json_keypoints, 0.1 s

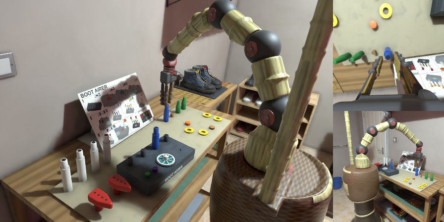R 664 -254 139, -1 2 -100, 3 100 2, 36. Camera -84 816 741, 51 -73 -45, -80 -60 6
{"arm": {"points": [665.2, -256.6, 259.4, 663.2, -281.9, 138.8, 664.8, -225.6, 140.1]}}

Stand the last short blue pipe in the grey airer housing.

{"arm": {"points": [665.2, -256.7, 234.3, 663.3, -282.0, 113.7, 664.9, -225.8, 115.0]}}
